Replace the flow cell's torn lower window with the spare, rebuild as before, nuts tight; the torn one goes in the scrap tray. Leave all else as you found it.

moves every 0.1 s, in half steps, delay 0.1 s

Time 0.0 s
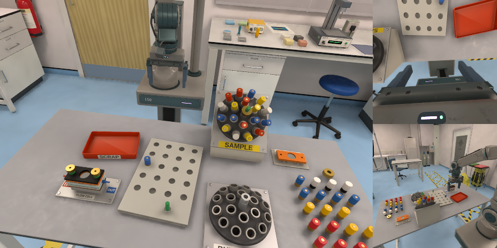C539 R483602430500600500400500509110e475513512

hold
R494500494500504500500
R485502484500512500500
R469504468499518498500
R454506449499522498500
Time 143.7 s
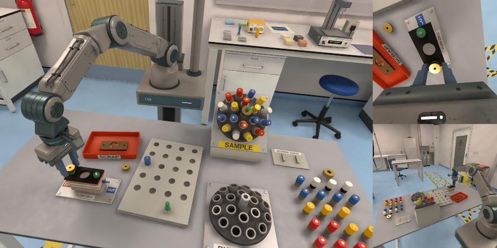C539 R414640360500600500471500404034e435562443

R498500501500374500500
R500502500500382500500
R500500500500424500500
R500500500500476500483
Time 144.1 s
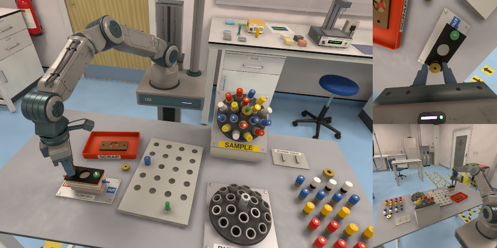C539 R414640360500600501555501417034e430564445

R500500500500544500500
R501500502500596500500
R501500502500622500500
R501500502500626500500
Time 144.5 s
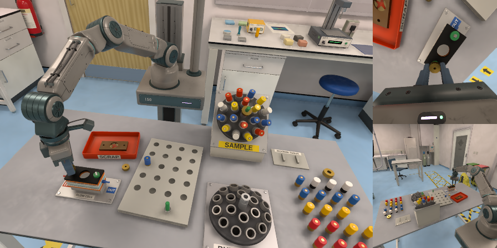C539 R414640360500600500539500408025e431564444

R500500500500628500500
R500500500500628500500
R500500500500626500500
R500500500500626500500
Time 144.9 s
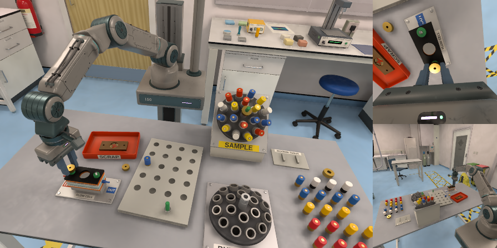C539 R414640360500600500452500412025e435562443

R500500500500626500500
R500500500500628500500
R500500500500628500500
R500500500500626500500
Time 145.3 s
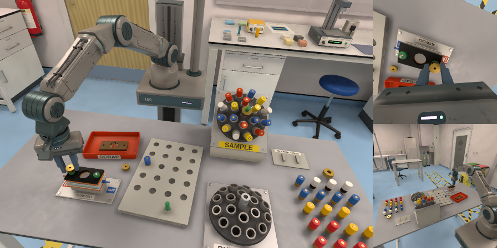C539 R414640360500600500401500483025e440560442

R500500500502626499500
R500500500502626499500
R500500500500626500500
R500500500500628500500
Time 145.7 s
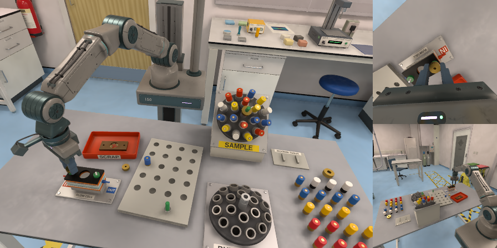C539 R414640360500600501425499566025e445560440

R500500500500628500500e516500494
R500500500500622500500
R500500500500484500500
hold
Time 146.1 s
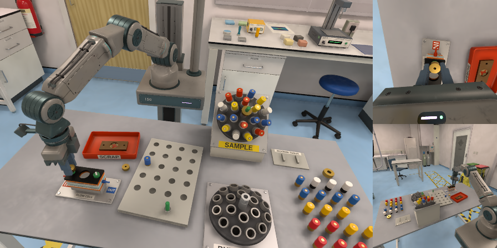C539 R414640360500600501503499600025e449561438

hold
R500500500500496500500
hold
R500500500500502500500
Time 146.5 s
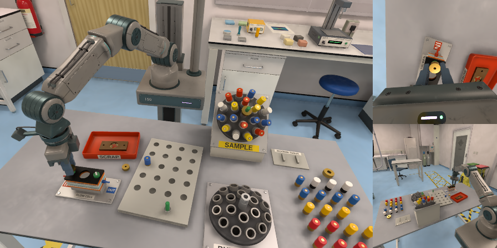C539 R414640360500600501476499597025e447560439

R500500500500522500500
R500500500500544500500
R500500500500540500500
hold
